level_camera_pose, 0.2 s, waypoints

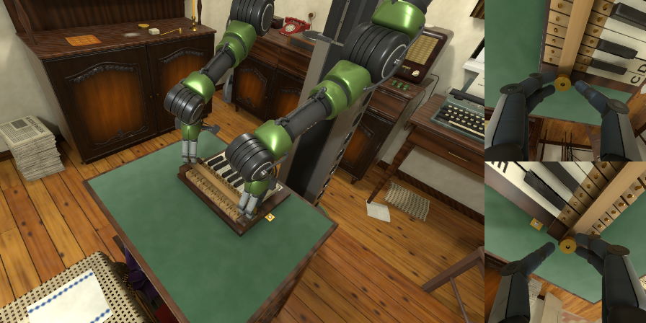R -101 541 623, 1 100 0, -3 0 -100, 30, tips 0 -24 145, 12 22 147, -12 23 147. L 92 541 431, 1 100 0, 58 -1 81, 29, tips 0 24 146, 12 -23 146, -12 -23 146. Base. Camera 1397, 7 66 75, 99 -11 0
R475635406501600500497500400030t500500500i500500500m500500500 L523635358501600500558499581029t500500500i500500500m500500500 B500500500

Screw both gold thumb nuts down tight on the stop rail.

R474635406500600501553501415030t500501500i500501500 L523635358499600501503499600029t500499499m500499500
